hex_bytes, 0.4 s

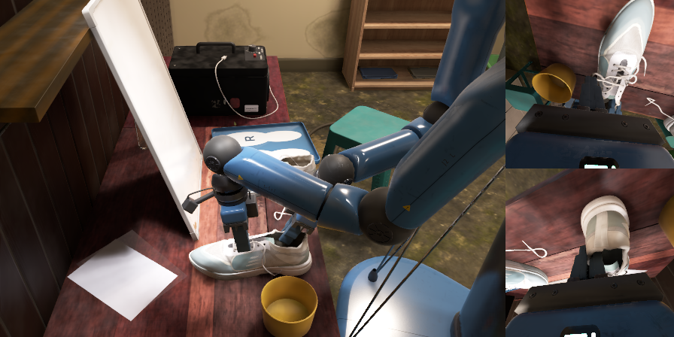R 89 767 758, -42 91 4, -13 -1 -99, 8. L -13 706 670, 18 98 -13, -1 13 99, 0. Base. Camera 825, 1 60 80, 100 -1 0

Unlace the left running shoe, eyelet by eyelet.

800800800800800800FFF8577B58E68566DF7FFFEE800800800
